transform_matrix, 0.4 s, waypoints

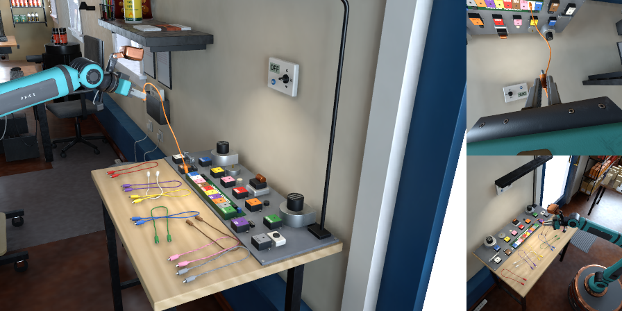R 733 -18 438, 89 2 -47, -2 100 0, 12. Camera -128 -1201 802, 70 61 -38, 66 -75 2
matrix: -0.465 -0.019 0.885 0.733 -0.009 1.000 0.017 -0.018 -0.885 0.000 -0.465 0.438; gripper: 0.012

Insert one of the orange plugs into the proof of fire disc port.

matrix: -0.395 -0.063 0.917 0.745 -0.024 0.998 0.058 -0.051 -0.918 0.001 -0.396 0.313; gripper: 0.000
